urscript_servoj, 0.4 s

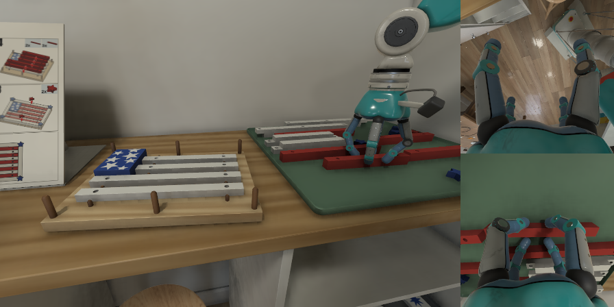R joints 22 112 -49 119 102 -59 3, 277 -518 28, -6 4 -100, 97 25 -5, 38, tips 0 -26 123, 25 0 123, 0 25 123, -26 0 123. L joints 73 69 -42 130 -73 106 -11, 332 248 203, 0 0 -100, 0 -100 0, 126, tips 0 73 123, 73 0 123, 0 -73 123, -73 0 123. Torso joints 435. Base. Head -38 24. Camera 150 -57 202, 72 -56 -41, -62 -79 0
servoj([0.3855, 1.9629, -0.8541, 2.0695, 1.7866, -1.0218, 0.0462]) # right
rq_move(179) # right
set_thumb([0.000, -0.026, 0.123]) # right
set_index([0.025, 0.000, 0.123]) # right
set_middle([0.000, 0.025, 0.123]) # right
set_ring([-0.026, 0.000, 0.123]) # right
servoj([1.2731, 1.2031, -0.7347, 2.2630, -1.2740, 1.8463, -0.1924]) # left
rq_move(0) # left
set_thumb([0.000, 0.073, 0.123]) # left
set_index([0.073, 0.000, 0.123]) # left
set_middle([0.000, -0.073, 0.123]) # left
set_ring([-0.073, 0.000, 0.123]) # left
set_torso([0.435])
set_base([0.000, 0.000, 0.0000])
set_head([-0.6625, 0.4203])

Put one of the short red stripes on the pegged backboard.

servoj([0.3838, 1.9604, -0.8557, 2.0663, 1.7846, -1.0204, 0.0450]) # right
rq_move(203) # right
set_thumb([0.000, -0.019, 0.123]) # right
set_index([0.021, 0.000, 0.123]) # right
set_middle([0.000, 0.021, 0.123]) # right
set_ring([-0.020, 0.000, 0.123]) # right
